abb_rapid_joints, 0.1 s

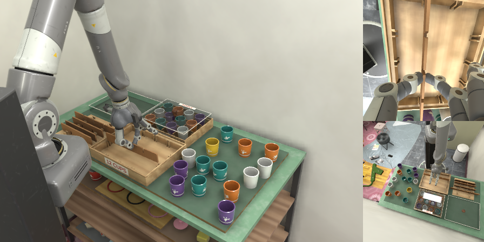R joints 15 31 4 135 -31 12 39, 446 -90 101, 8 -7 -99, 90 -42 11, 0, tips 0 -12 175, 30 101 174, 0 10 177, -30 101 174. Torso joints 847. Base. Camera -530 -535 835, 83 21 -52, 22 -98 -5
MoveAbsJ [14.9,30.6,4.1,134.6,-31.5,12.3,38.5], vmax, fine, tool0;
g_MoveTo 0.0;
Set_thumb [0.0,-11.6,175.2];
Set_index [30.3,101.1,174.5];
Set_middle [0.0,10.5,177.1];
Set_ring [-30.3,101.1,174.5];
Set_torso [846.7];
Set_base [0.0,0.0,0.0];

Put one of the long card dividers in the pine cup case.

MoveAbsJ [12.8,31.4,2.4,134.3,-31.8,11.7,39.8], vmax, fine, tool0;
Set_thumb [0.0,8.3,165.3];
Set_index [30.3,107.1,170.2];
Set_middle [0.0,-20.2,160.3];
Set_ring [-30.3,107.1,170.2];
